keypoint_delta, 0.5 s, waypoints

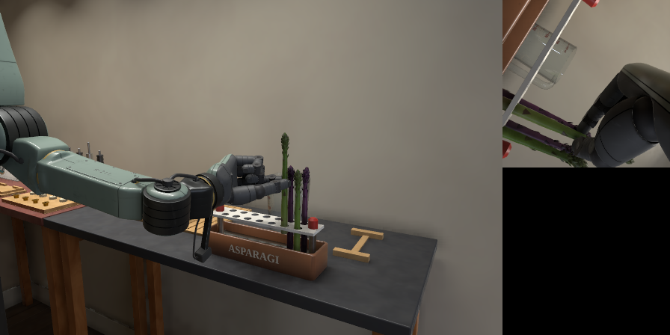R 56 165 723, 96 0 27, -27 -14 95, 0, tips 19 42 148, 22 67 150, 8 53 78, -14 51 70. Base. Camera 354, 0 18 98, 100 0 0

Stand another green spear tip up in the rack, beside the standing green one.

R500555497500500501500499501t501507498i501494498m500499501r500500500 B500500500
